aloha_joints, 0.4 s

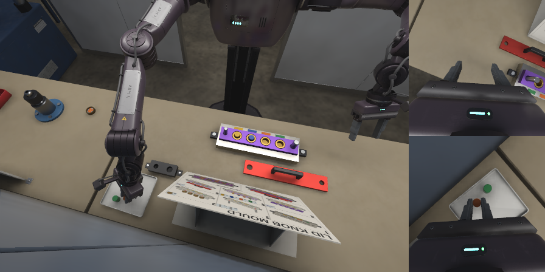R joints 82 21 -98 31 -60 -16 -39, 735 -346 47, 36 -30 -88, -65 -76 0, 19. L joints 119 105 -117 127 -70 -23 -58, 421 433 142, 49 12 -87, 25 -97 0, 70. Torso joints 755. Base. Camera 825 -18 767, -45 -12 -88, -17 98 -4
[2.074, 1.840, -2.038, 2.221, -1.218, -0.397, -1.013, 0.63, 1.433, 0.362, -1.716, 0.548, -1.052, -0.287, -0.685, 0.17, 0.755, 0.000, 0.000, 0.000]

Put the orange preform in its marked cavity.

[2.074, 1.840, -2.038, 2.221, -1.218, -0.397, -1.014, 0.63, 1.543, 0.563, -1.676, 1.043, -1.176, -0.380, -0.601, 0.13, 0.755, 0.000, 0.000, 0.000]
